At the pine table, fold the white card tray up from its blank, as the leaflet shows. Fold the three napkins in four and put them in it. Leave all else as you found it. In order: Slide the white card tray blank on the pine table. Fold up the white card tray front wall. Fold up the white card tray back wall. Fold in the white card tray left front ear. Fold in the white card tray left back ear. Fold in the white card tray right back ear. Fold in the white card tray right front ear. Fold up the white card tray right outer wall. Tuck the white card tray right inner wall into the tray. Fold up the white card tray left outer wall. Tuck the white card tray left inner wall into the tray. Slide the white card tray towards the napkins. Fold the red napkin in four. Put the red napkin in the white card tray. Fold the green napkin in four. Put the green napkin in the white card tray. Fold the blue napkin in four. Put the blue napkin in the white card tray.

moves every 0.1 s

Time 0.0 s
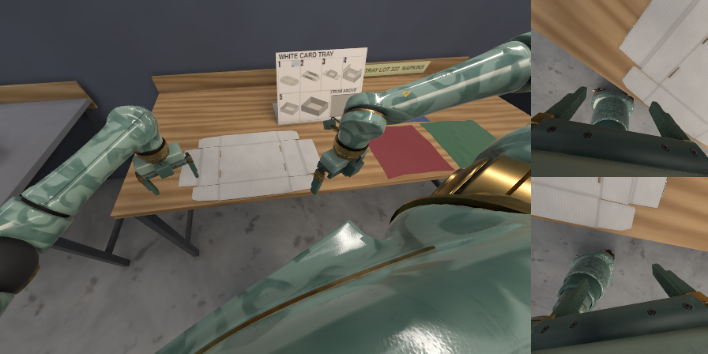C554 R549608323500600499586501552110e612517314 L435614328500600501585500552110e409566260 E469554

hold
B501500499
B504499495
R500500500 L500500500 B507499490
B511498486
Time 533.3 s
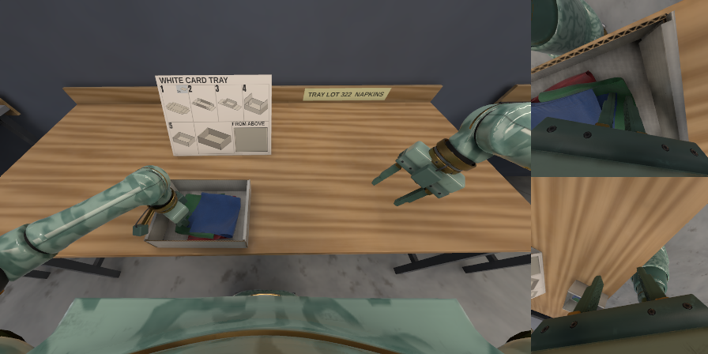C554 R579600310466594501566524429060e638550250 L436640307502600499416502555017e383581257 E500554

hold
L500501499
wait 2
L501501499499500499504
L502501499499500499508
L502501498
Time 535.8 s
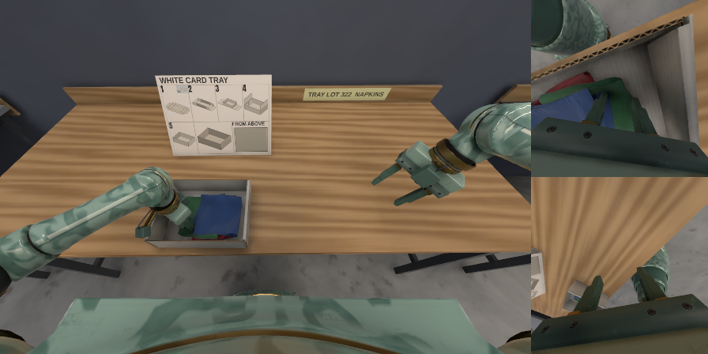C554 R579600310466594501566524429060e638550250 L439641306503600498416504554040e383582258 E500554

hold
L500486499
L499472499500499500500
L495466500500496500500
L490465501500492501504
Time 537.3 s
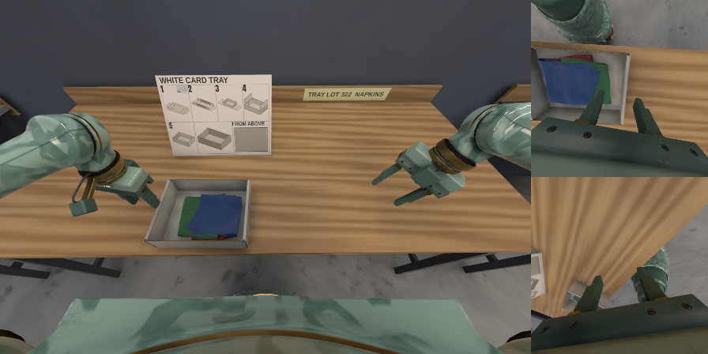C554 R579600310466594500566524429060e638550249 L425604306500600500401500517051e371557258 E500554

hold
hold
L487496498500497500503
L474492497500493500507
L468490496500491500500
L467489496500491500505
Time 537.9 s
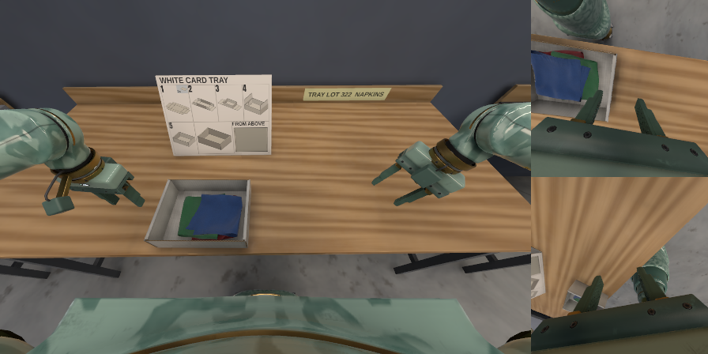C554 R579600310466594501566524429060e639550250 L414601304500600500400500506063e367550251 E500554

L465489496500491500500
L464488496500490500504
L465488496500490500500
L466489496500491500503
L468490496500492500500
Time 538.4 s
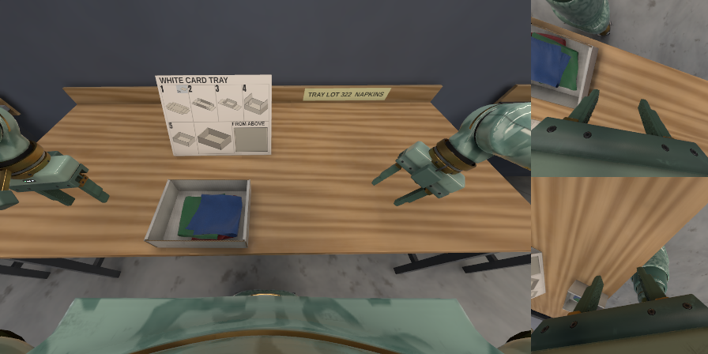C554 R579600310466594500566524429060e639550250 L395595302501600500401501488070e364535238 E500554

L472491496500492501500
L483494498500495501500
hold
L500500500
hold
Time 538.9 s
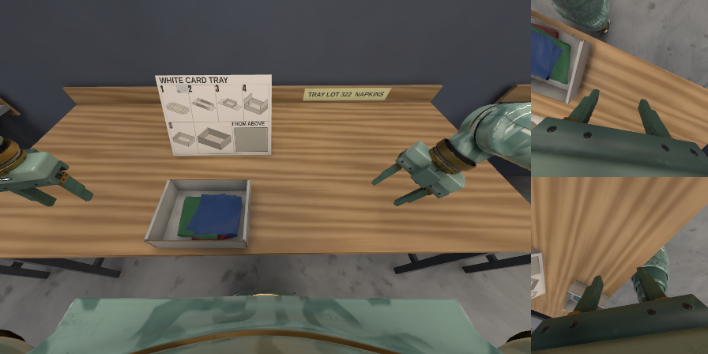C554 R579600310466594500566524429060e638550249 L389593302500600500402500482070e364530234 E500554

hold
hold
hold
hold
hold
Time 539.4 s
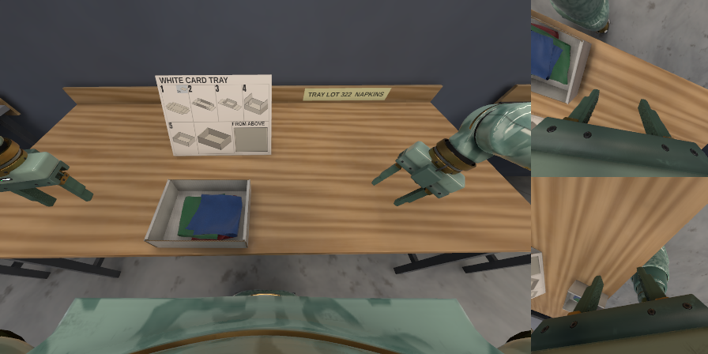C554 R579600310466594500566524429060e638550249 L389593302500600500402500482070e364530234 E500554

done
